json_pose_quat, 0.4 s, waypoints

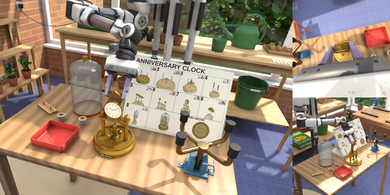R 732 397 213, 57 31 -76, 49 -87 1, 49. Base. Camera 1145 872 567, -67 -55 -50, -67 74 9
{"arm": {"position": [0.732, 0.397, 0.213], "rotation": [0.083, -0.908, -0.240, -0.334], "gripper": 0.049}, "base": [0.000, 0.000, 0.000]}

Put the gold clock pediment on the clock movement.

{"arm": {"position": [0.732, 0.397, 0.209], "gripper": 0.040}}
